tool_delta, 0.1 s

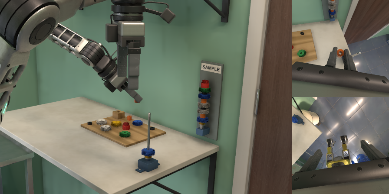R -36 176 781, 0 100 0, 24 0 -97, 110. L -21 335 1188, 68 71 20, 28 0 -96, 19. Base. Camera 1402, 1 27 96, 100 -3 0

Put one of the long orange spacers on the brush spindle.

L511547510497500503481 B500500500
